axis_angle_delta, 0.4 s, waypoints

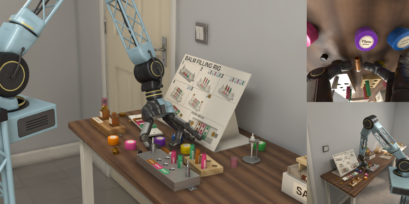R 478 -318 816, -12 -35 -93, 87 -49 8, 28, tips 0 -27 158, 30 120 161, 0 25 160, -30 124 157. Base. Camera -731 -1222 1452, 75 59 -30, 62 -79 0

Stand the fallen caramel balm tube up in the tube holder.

position: 0.0 0.0 -0.9; rotation: -0.01 -0.92 0.38 0.1; thumb: 0.0 0.0 0.0; index: 0.0 0.6 -0.5; middle: 0.0 0.1 0.0
base: 0.0 0.0 0.0
